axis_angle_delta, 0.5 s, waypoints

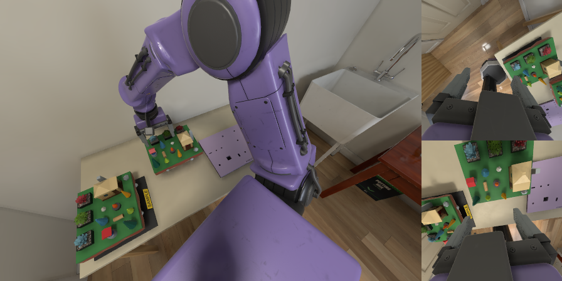R 492 -157 277, 0 0 -100, -28 -96 0, 94. L 400 390 341, 0 0 -100, 50 -87 0, 94. Base. Head -45 53. Camera 102 -53 717, 42 -43 -80, -71 -70 0

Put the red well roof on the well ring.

done
